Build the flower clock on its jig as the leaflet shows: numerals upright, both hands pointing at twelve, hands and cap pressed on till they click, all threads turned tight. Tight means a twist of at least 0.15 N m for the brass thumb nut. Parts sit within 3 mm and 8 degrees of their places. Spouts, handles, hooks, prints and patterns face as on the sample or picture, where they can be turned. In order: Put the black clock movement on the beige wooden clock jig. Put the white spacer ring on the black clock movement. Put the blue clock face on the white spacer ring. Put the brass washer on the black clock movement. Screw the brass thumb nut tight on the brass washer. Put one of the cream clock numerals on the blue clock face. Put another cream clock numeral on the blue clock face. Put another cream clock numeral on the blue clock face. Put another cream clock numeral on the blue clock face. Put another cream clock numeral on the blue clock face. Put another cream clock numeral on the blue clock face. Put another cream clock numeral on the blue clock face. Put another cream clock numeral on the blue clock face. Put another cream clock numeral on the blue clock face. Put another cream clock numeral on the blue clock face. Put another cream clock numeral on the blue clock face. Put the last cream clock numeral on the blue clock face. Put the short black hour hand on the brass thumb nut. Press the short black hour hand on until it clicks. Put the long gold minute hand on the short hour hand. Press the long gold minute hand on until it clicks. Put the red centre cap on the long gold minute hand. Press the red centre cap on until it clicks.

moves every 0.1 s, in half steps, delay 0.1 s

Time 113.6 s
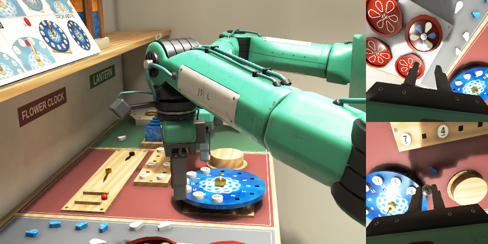C516 R513597506500600501518499598021e541539595 L496580421500600500489500599036e550542347

R543508465
R523510484
R509508498
R502504502
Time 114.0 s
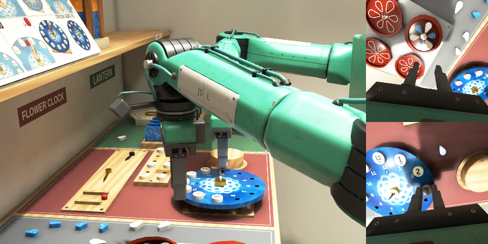C516 R521598499500600501518499598021e538539590 L496580421500600500489500599036e550542347

hold
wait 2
R502500500
R502504500
R502508500
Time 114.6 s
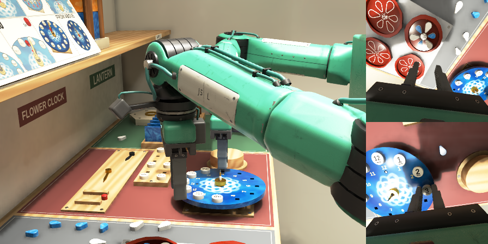C516 R521599499500600501518499598021e538539590 L496580421500600500489500599036e550542347

R502508500
R502508502
R502508502
R502508500
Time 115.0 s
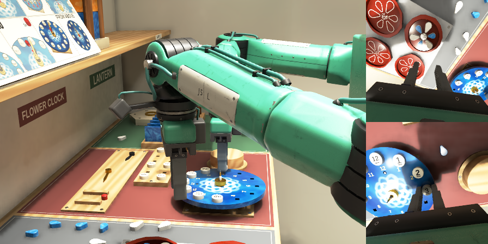C516 R521601499500600501518499598021e538540590 L496580421500600500489500599036e550542347

R502510500
R502510500
hold
hold
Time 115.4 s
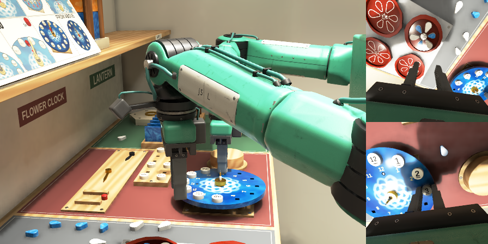C516 R521602499500600501518499598021e538541590 L496580421500600500489500599036e550542347

R502502500
R502498500500500500510
R502498500500500500509
hold
hold
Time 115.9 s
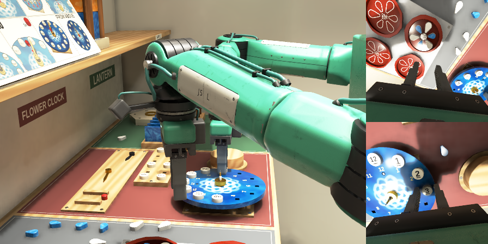C516 R521602499500600501518499598030e538541590 L496580421500600500489500599036e550542347

R502496502
R497484506
R486472512
R456478530
R428494550
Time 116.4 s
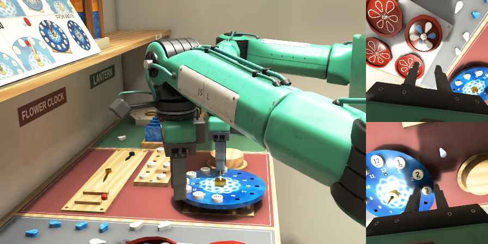C516 R519599500500600501518499598030e539540590 L496580421500600500489500599036e550542347

R412506559
R410510559e509508520
R410514559e506508513
R412514557500500502500
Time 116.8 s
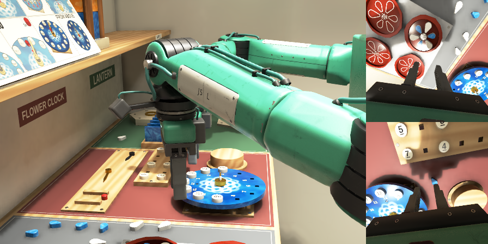C516 R501600512501600501518499598030e541541595 L496580421500600500489500599036e550542347

R412516557
R417516556
R433512545
R456508530
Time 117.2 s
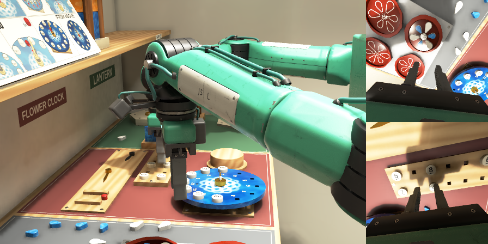C516 R482603524501600501518499598030e541544596 L496580421500600500489500599036e550542347

R479506514
R495506505
hold
R502500500
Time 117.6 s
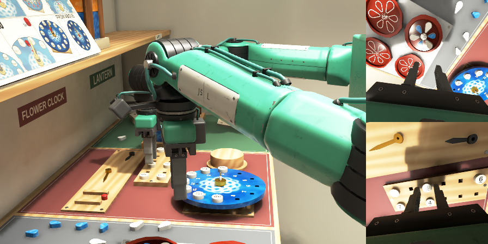C516 R476605528500600501518499598030e540545595 L496580421500600500489500599036e550542347

hold
hold
R504510501
R504520501
R502514502
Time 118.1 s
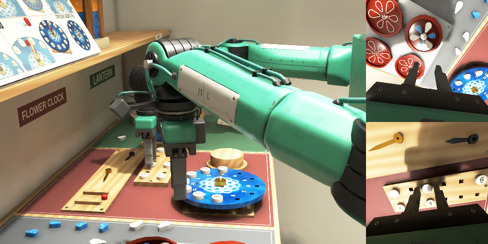C516 R476606528500600501518499598030e540546595 L496580421500600500489500599036e550542347

R502504502
hold
R502498500500500500470
hold
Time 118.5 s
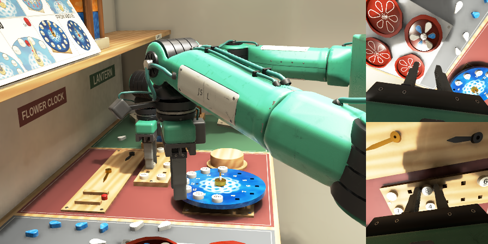C516 R476609528500600501518499598030e540547595 L496580421500600500489500599036e550542347

hold
hold
R504494503
R504476503
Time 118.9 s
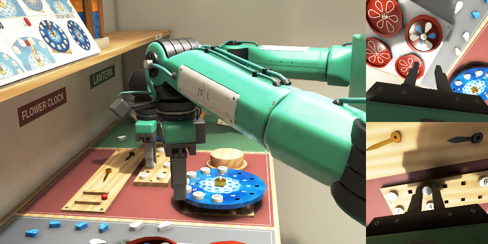C516 R476608528500600501518499598021e540547595 L496580421500600500489500599036e550542347

R504458499
R513464486
R524480470
R540484450
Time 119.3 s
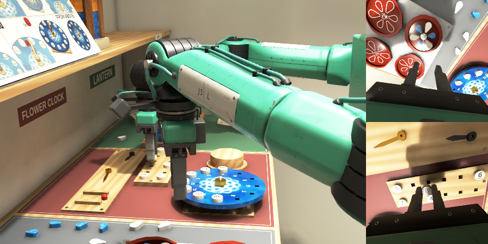C516 R478602526500600501518499598021e540544595 L496580421500600500489500599036e550542347

R553480432
R559476423
R562476420
R562476420e487482461
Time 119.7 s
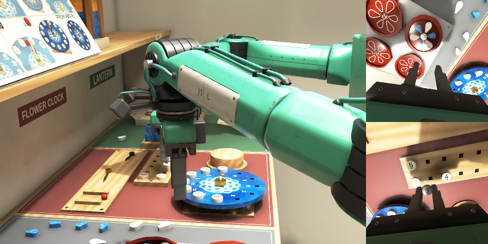C516 R488598511500600501518499598021e538542590 L496580421500600500489500599036e550542347

R563478422e486480455
R563478420
R562476420
R562478420
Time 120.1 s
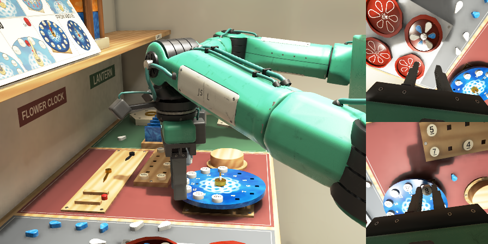C516 R501594493500600501518499598021e535537581 L496580421500600500489500599036e550542347

R561480422
R561490422
R561504422
R558522425
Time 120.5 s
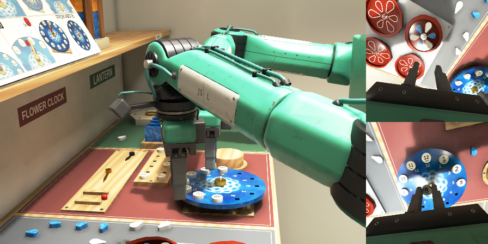C516 R514591475500600501518499598021e532535568 L496580421500600500489500599036e550542347

R551534432
R540532448
R529522465
R515512483
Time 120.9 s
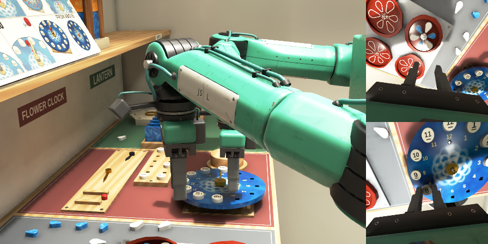C516 R524597462500600501518499598021e531537555 L496580421500600500489500599036e550542347

R507508495
R502504502
hold
hold
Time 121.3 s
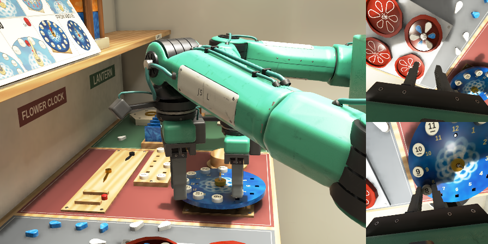C516 R525599460500600501518500598021e531539552 L496580421500600500489500599036e550542347

hold
R502500502
R502506502
R502510502
R502510500
R502510500
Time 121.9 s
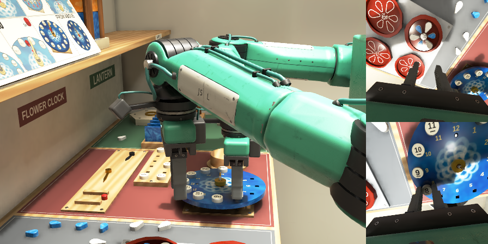C516 R525600460500600501518500598021e530539553 L496580421500600500489500599036e550542347

R502512502
R502512502
hold
hold
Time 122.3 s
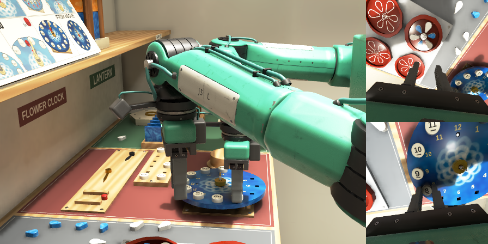C516 R525602460500600500518500598021e530540552 L496580421500600500489500599036e550542347

R502502502
R502498502500500500510
R502498502500500500509
hold
hold
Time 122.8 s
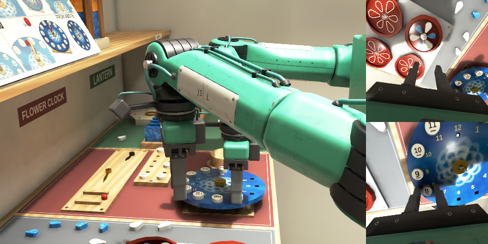C516 R524602460500600500518500598030e530540553 L496580421500600500489500599036e550542347

R504494503
R499480506
R493464517
R478456545
R460458572
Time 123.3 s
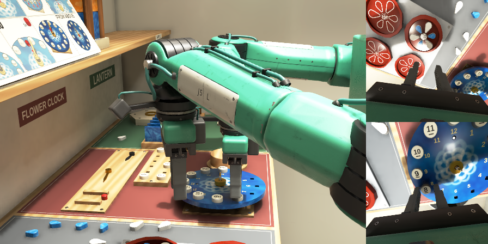C516 R524598462500600500518500598030e531538554 L496580421500600500489500599036e550542347

R451470591
R448484596
R446500596
R446514594
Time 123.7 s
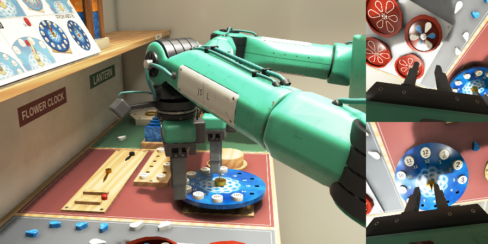C516 R514592479500600500518500598030e533536570 L496580421500600500489500599036e550542347

R448524594
R448526596e520514567
R448526594
R448526592
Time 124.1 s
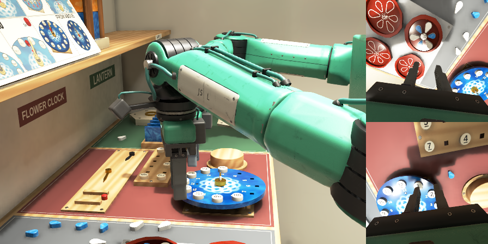C516 R502597500500600500518500598030e537539586 L496580421500600500489500599036e550542347

R449526590
R452524587
R460520572
R475514548
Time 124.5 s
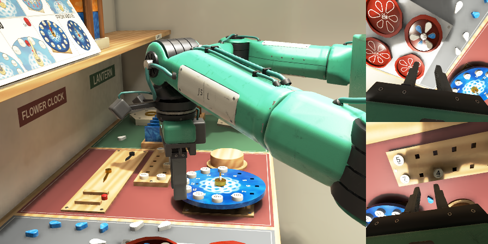C516 R491602520500600500518500598030e541543597 L496580421500600500489500599036e550542347

R487510524
R499506508
R502502502
hold
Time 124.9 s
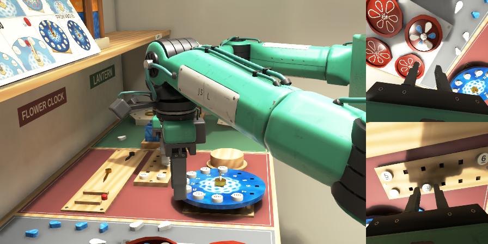C516 R487605526500600501517499598030e543545600 L496580421500600500489500599036e550542347

hold
R502510500
R502520500
R502516500
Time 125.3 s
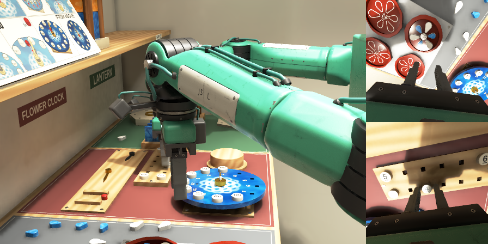C516 R487607526500600501518499598030e543545600 L496580421500600500489500599036e550542347

hold
R504498501
R504498501500500500470
hold
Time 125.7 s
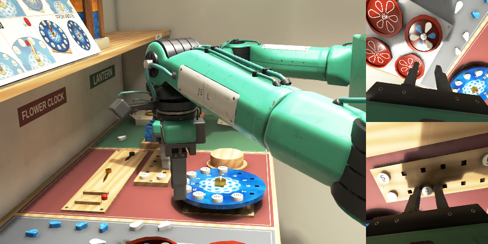C516 R487609526500600501518499598030e543546600 L496580421500600500489500599036e550542347

hold
hold
R502494502
R502476502
R504458501
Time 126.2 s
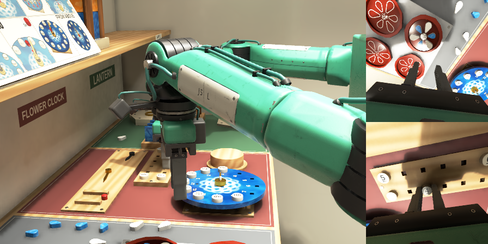C516 R487608526500600501518499598021e543546600 L496580421500600500489500599036e550542347

R518464491
R535482478
R558488462
R574482451e496482489
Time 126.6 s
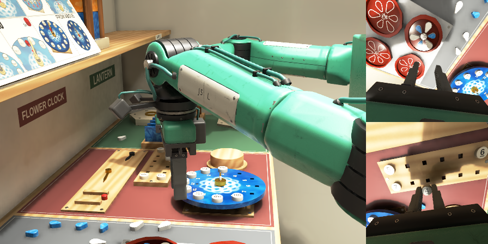C516 R490602524500600501518499598021e543543600 L496580421500600500489500599036e550542347

R583480444
R586480443
R590482441
R588484441
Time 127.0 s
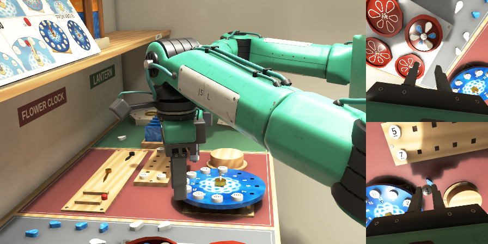C516 R507598512500600501518499598021e542540597 L496580421500600500489500599036e550542347

R588492441
R581498446
R565504457
R544508473
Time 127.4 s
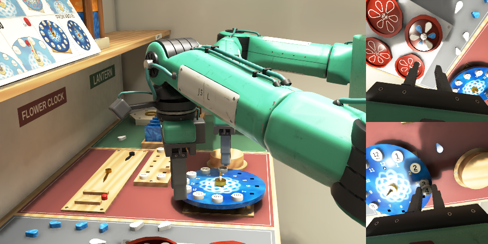C516 R525597499500600501518499598021e539538590 L496580421500600500489500599036e550542347

R523510488
R509510498
hold
hold
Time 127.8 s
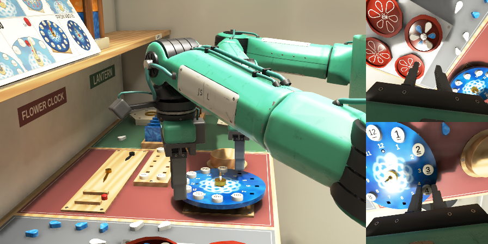C516 R530599495500600501518499598021e537539587 L496580421500600500489500599036e550542347

hold
R502500500
R502504500
R502508500
R502508502
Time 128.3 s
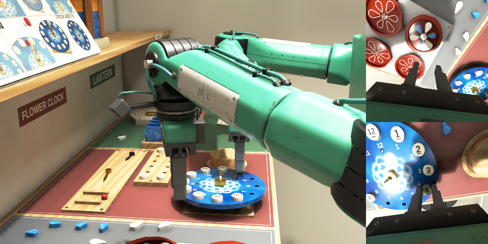C516 R530600495500600500518500598021e537539587 L496580421500600500489500599036e550542347

R502506502
R502508502
R502510502
R502512500
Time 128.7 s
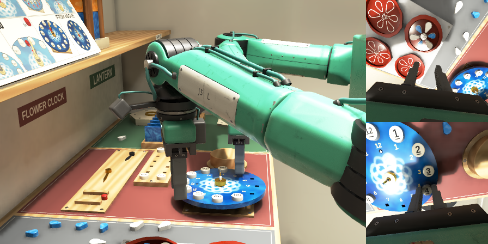C516 R530601495500600500518500598021e537540587 L496580421500600500489500599036e550542347

R502512500
hold
hold
R502502502
R502498500500500500510
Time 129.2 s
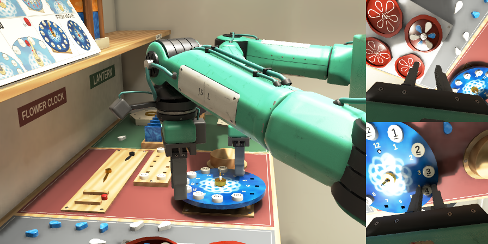C516 R530602495500600501518499598021e537541587 L496580421500600500489500599036e550542347

R502498500500500500509
hold
hold
R502496502
R497484504
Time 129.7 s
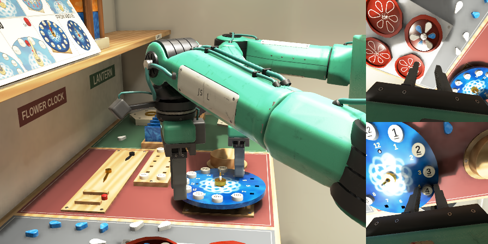C516 R530602495500600501518499598030e537541587 L496580421500600500489500599036e550542347

R487474506
R455478512e503488505
R423490518e503496507
R406498523e501504504
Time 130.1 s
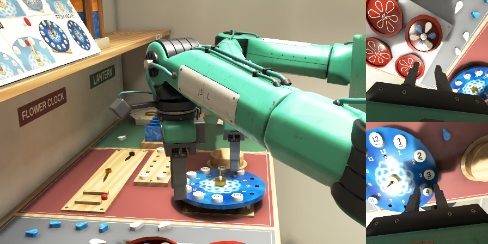C516 R526598496500600501518499598030e537539587 L496580421500600500489500599036e550542347

R402502525
R404504525
R404510525
R408518524
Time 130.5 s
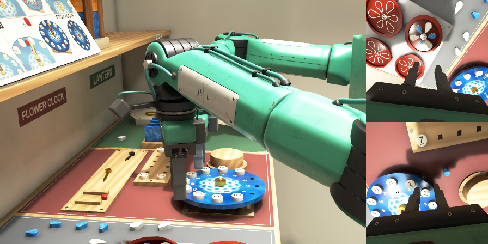C516 R507599500501600501518499598030e537540588 L496580421500600500489500599036e550542347

R413524521
R432522518
R455516512
R479510506
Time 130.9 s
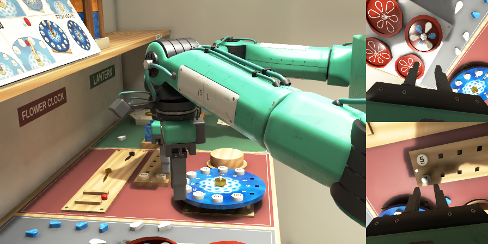C516 R486603506501600501518499598030e536544584 L496580421500600500489500599036e550542347

R493508503
R502504502500500502500
hold
hold
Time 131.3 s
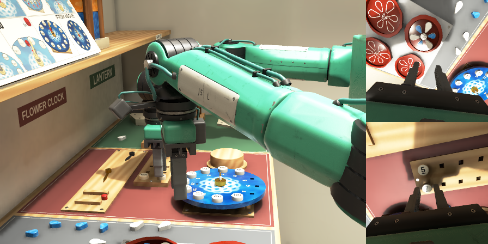C516 R483605506500600501517499598030e535545583 L496580421500600500489500599036e550542347

R502498500
R502500500
R502510500
R502518500
R502514500
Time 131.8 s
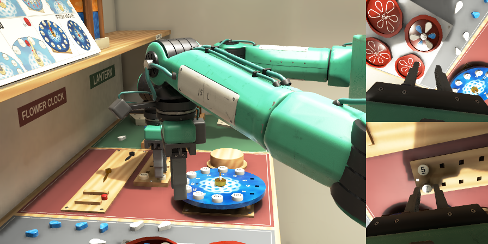C516 R483606506500600501517499598030e535545583 L496580421500600500489500599036e550542347

hold
hold
R504498503500500500470
hold
